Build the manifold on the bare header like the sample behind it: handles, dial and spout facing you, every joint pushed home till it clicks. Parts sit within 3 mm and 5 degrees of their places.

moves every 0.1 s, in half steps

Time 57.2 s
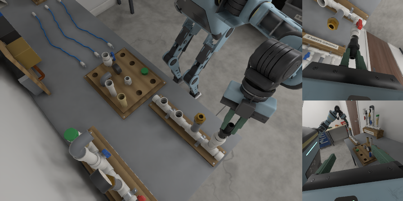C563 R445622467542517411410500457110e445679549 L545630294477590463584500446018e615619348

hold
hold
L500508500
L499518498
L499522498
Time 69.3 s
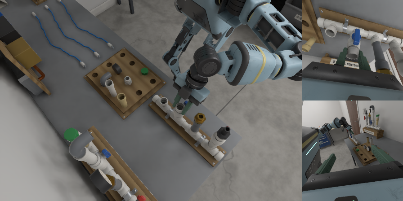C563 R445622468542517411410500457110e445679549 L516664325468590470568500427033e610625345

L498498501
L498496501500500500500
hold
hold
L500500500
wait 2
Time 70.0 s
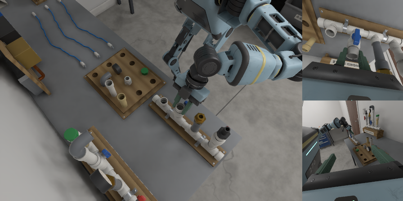C563 R445622467542517411410500457110e445679549 L516664325468590470568500427033e610625346

hold
L500500500500500500519
hold
hold
hold
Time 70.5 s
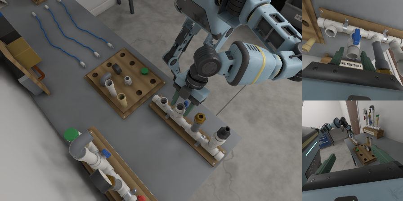C563 R445622467542517411410500457110e445679549 L516664325468590470568500427052e610625346

L500498500
L502478506
L502452513
L481446536
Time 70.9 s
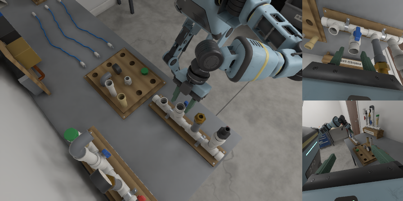C563 R445622467542517411410500457110e445679549 L516657327468590470568500427052e610624345

L452462559
L429482573
L423498575500500500503
L423508575e410488488
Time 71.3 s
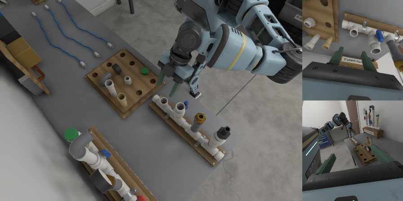C563 R445622467542517411410500457110e445679549 L502654342468590470568500427055e595621342

L423514575500500500505e407488493
L422516573e401490500
L420518574500502500505e402496504
L421520572e398500512
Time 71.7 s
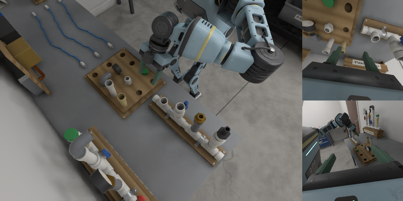C563 R445622467542518411410500457110e445679549 L485658358468590470568500426065e575619341

L422522573500500500503e400498518
L422522573
L423524570
L423528570
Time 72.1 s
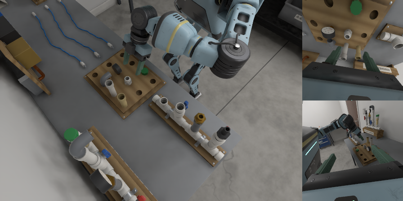C563 R445622467542518411410500457110e445679549 L468663373469590470568499427068e553620347

L423526570
L425530566
L430534557
L449534539
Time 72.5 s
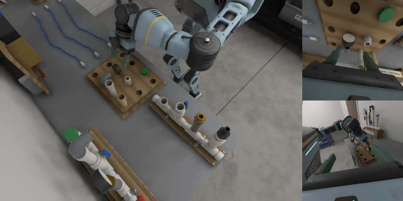C563 R445622467542517411410500457110e445679549 L453669386469590470568499427068e534622356

L470528519
L489518505
L496510501
L500504500
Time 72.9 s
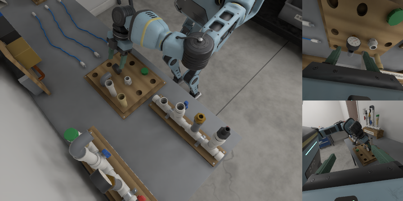C563 R445622467542518411410500457110e445679549 L450673388468590470568500427068e530625359

L500502500
hold
hold
L498520497
L494540495500500500497
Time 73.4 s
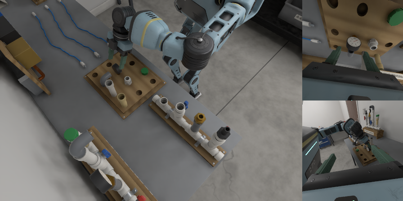C563 R445622467542517411410500457110e445679549 L450674387468590471568500426068e530626359

L493550493
L493548493
L494536495
L496524498
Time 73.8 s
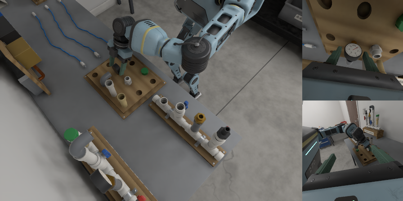C563 R445622467542517411410500457110e445679549 L449684386468590471568500427065e530631360

L499512498
L499506498
hold
hold
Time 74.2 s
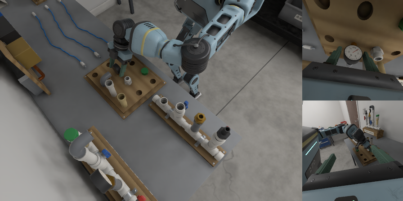C563 R445622467542517411410500457110e445679549 L448686386468590471568500427065e530631360

L500500500500500500460
L500500500500500500460
L500500500500500500460
L500500500500500500490
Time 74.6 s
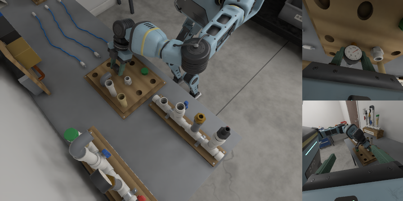C563 R445622467542517411410500457110e445679549 L448686386468590471568500427049e530631360

L500496500500500500490
L503474498500500500490
L510446493
L529430475
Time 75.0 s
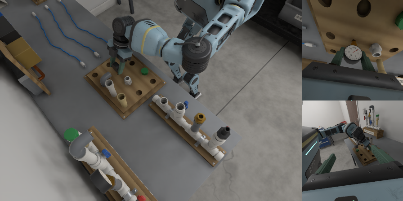C563 R445622467542517411410500457110e445679549 L449680385468590471568500427049e531629359

L549428452
L566434438
L571440434502500499500
L571446431
